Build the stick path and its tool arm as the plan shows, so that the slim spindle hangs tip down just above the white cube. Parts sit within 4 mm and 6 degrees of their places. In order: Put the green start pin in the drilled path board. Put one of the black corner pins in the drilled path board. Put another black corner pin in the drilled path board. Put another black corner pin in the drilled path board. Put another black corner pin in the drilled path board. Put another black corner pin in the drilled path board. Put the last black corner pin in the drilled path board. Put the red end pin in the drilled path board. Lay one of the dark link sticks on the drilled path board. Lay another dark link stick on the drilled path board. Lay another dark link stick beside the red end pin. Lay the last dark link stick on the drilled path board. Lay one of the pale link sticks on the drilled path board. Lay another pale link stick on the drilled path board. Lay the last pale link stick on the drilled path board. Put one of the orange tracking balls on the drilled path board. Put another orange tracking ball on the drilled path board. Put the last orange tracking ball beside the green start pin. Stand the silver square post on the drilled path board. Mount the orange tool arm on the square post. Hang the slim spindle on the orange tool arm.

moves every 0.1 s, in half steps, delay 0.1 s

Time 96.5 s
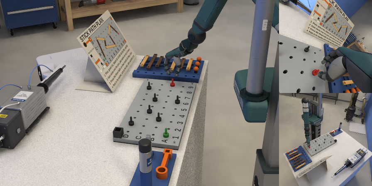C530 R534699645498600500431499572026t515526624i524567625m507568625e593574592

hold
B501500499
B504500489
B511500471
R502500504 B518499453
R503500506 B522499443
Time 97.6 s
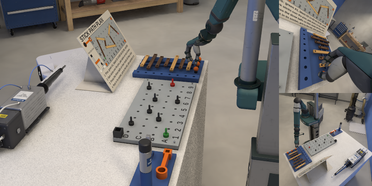C530 R562699676498600500448499585026t515526624i524567625m507568625e608573611

hold
R500500500
hold
hold
hold
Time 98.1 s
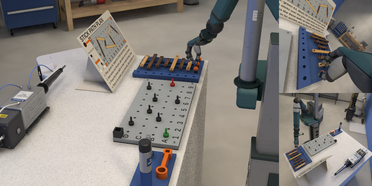C530 R562699676498600500448499585026t515526624i524567625m507568625e608573611

hold
hold
Ri500501500m500499500
Rt500493502i499509502m499493496
Rt500480502i497522502m498480481
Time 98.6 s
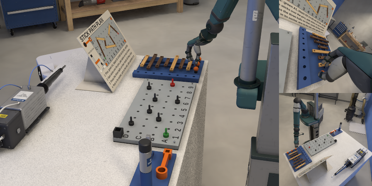C530 R562699675498600500448499585026t515526624i524567625m507568625e608573611

Rt500470501i496531500m499477463
Rt500469498i493527497m501485461
Ri494517496m501496471
hold
Ri498503499m500500493
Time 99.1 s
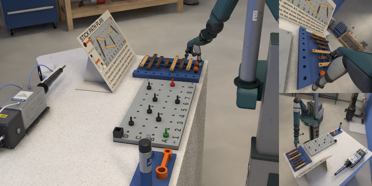C530 R562698675498600500448499585063t515494625i518601626m506544585e608573611

hold
R497500503501498499500t500513501i499491501
R489500509506492497500t500516501i500488501
R481500518508486494500t500514501i500488501
R471500528512480490500t500511500i500487500
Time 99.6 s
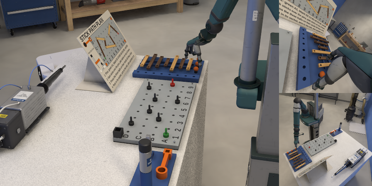C530 R561699676499600501447498585061t515495624i515600625m506544574e607574611

R465500533516474488500t500512500i500487500
R460500537518472487500t500512500i500488500
R458500537518472487500t500511500i500488500
R458500537521472486500t500509500i500488500
R459500538521470486500t500508500i500488500
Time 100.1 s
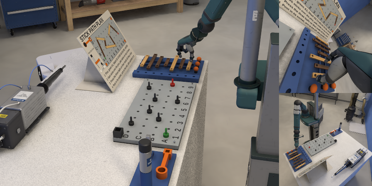C530 R552699685508598516428495569030t515516625i515578625m506544574e603579614

R459500538521472486500t500509500i500495500
R459500538521472486500t500503500i500495500
R458500537521472486500t500504500
R458502537522472485500t500504499i500495499
R459502538522474485500t500503500i500498500
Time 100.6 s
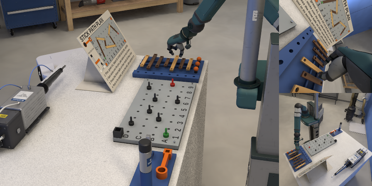C530 R541698697514592536412495547015t515525625i516567626m506544574e598587618

R462506538521476486500t500506499i500494499
R465516533519478488500t500501500i499500500
R471528525517482491500t500499500
R482532516511490494500
R492530506t500499500
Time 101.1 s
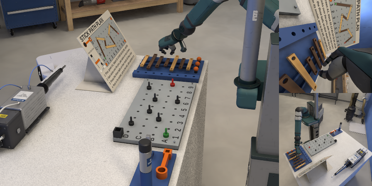C530 R532702706515583554404500527009t515529624i515564625m506544574e593597621

R497522500503498500500
R500516497
R501510499
hold
R500502500
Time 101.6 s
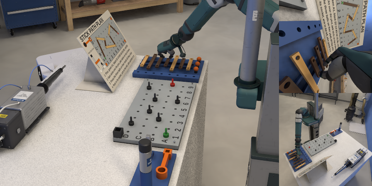C530 R531707707514581557403500525010t515529624i515565625m506544574e592602623

hold
hold
hold
R501512499
R501524499497502500500
R501530501
